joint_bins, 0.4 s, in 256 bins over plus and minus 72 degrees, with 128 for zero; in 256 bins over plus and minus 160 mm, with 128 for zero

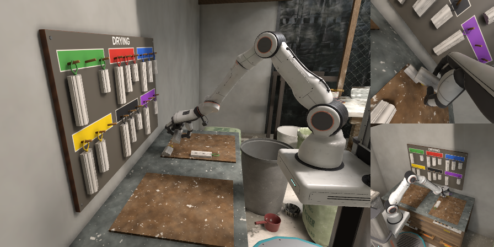R joints 39 37 104 -50 -27 26, 674 -386 877, 26 -29 -92, 97 3 26, 25, tips 24 35 155, 24 99 156, 9 64 89, -15 60 79, -31 60 72. Torso joints 537. Base. Camera 506 857 1382, 9 -94 -32, -100 -9 -1

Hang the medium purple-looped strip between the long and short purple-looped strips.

131 127 131 141 103 102 19 128 128 128 128 128 128 128 128 128 128 128 128 128 128 128 128 128 128 128
